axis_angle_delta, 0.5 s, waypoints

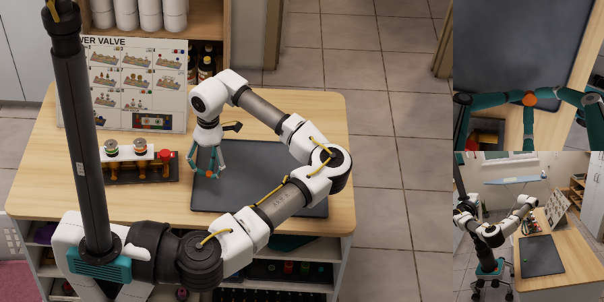R 486 -120 89, 0 0 -100, -99 13 0, 17, tips 0 -13 199, 14 8 199, -13 8 199. Base. Camera -690 -415 1495, 66 14 -74, 21 -98 1

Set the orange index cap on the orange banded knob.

position: 2.6 13.3 5.0; rotation: 0.79 -0.60 0.09 0.3; gripper: 0.2; thumb: 0.0 0.9 -0.3; index: -1.5 -0.7 -0.5; middle: 1.5 -0.6 -0.5
base: 0.0 0.0 0.0
